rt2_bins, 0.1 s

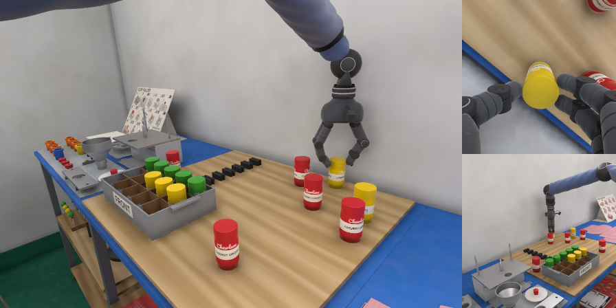R 1032 -141 99, 0 0 -100, -77 64 0, 42, tips 0 -33 176, 15 31 178, -15 32 178. Base. Camera 373 -635 388, 49 81 -32, 85 -53 -5

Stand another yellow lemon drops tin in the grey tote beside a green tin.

0 128 128 128 128 128 128 215 128 130 127 128 127 127 128 126 127 128 128 128
